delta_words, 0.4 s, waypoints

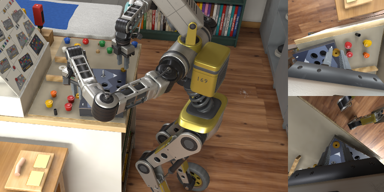R -58 1103 1518, 0 100 0, 68 0 -74, 37. L -238 1091 1275, -1 100 0, -86 -1 52, 22. Base. Camera 2071, 2 65 76, 100 -4 0

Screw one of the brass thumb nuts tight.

R right 0 tipaway 0 L right 17 down 4 near 1 ccw 16 close 11
